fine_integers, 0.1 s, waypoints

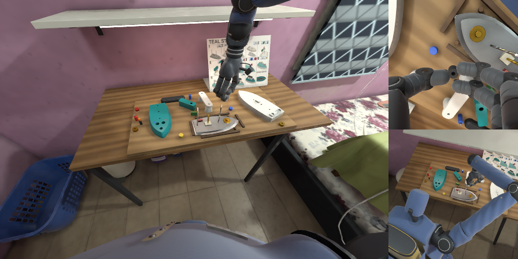R 673 -126 123, 0 0 -100, -74 68 0, 6, tips 0 -17 158, 15 14 161, -15 9 159. Base. Head 3 48. Camera 135 -1 479, 67 3 -75, 5 -100 0
67321,-12601,12317,12626,-28765,60,565,0,-1669,15845,1517,1387,16053,-1517,905,15915,0,0,0,455,8366

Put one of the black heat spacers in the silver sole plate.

59497,-9310,16059,18358,-25266,-250,0,0,-1273,15653,1517,778,15759,-1517,657,15801,0,-9,-9,455,8356
